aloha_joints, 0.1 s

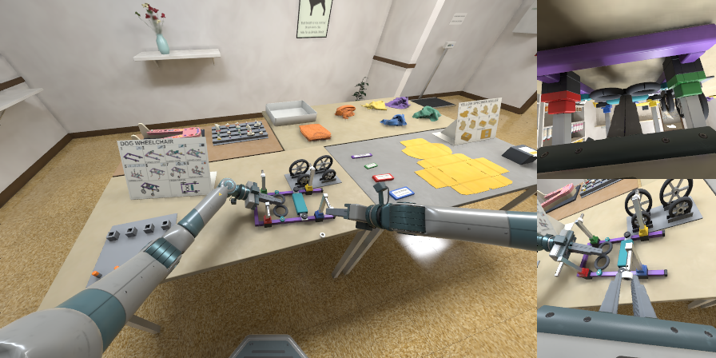R joints 78 69 -107 133 -152 39 94, 550 -245 153, 59 40 -70, 10 -90 -42, 20. L joints 39 14 -40 66 -91 61 -70, 691 -49 43, 10 -87 -48, 99 12 0, 0. Torso joints 806. Base. Head 0 43. Camera 136 -2 710, 73 0 -68, 0 -100 0
[0.686, 0.238, -0.691, 1.149, -1.593, 1.063, -1.222, 0.00, 1.363, 1.206, -1.872, 2.314, -2.661, 0.685, 1.636, 0.16, 0.806, 0.000, 0.000, 0.000, -0.002, 0.747]

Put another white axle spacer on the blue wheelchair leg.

[0.688, 0.235, -0.696, 1.141, -1.601, 1.062, -1.219, 0.04, 1.377, 1.192, -1.873, 2.287, -2.625, 0.673, 1.613, 0.00, 0.805, 0.000, 0.000, 0.000, -0.001, 0.747]
